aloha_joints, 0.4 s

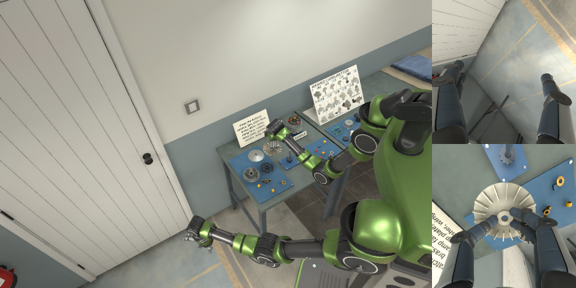R joints 24 16 100 -22 -83 -146, 546 -466 977, 1 2 -100, -48 88 1, 19, tips 0 -19 145, 12 17 146, -12 17 146. L joints 0 38 50 0 -99 0, 727 220 879, 48 0 -88, -88 0 -48, 126, tips 0 75 145, 12 -74 147, -12 -74 147. Torso joints 693. Base. Camera 211 614 2184, 40 -58 -71, -89 -43 -15
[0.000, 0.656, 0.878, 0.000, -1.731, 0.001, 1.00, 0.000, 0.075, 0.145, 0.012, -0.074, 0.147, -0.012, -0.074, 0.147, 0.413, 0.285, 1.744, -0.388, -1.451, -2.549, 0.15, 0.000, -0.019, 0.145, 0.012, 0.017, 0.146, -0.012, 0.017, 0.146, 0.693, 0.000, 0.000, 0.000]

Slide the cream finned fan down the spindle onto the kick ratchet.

[0.000, 0.657, 0.875, -0.001, -1.729, 0.001, 1.00, 0.000, 0.075, 0.145, 0.012, -0.074, 0.147, -0.012, -0.074, 0.147, 0.456, 0.252, 1.838, -0.425, -1.538, -2.526, 0.03, 0.000, -0.009, 0.142, 0.012, 0.009, 0.144, -0.012, 0.008, 0.144, 0.693, 0.000, 0.000, 0.000]
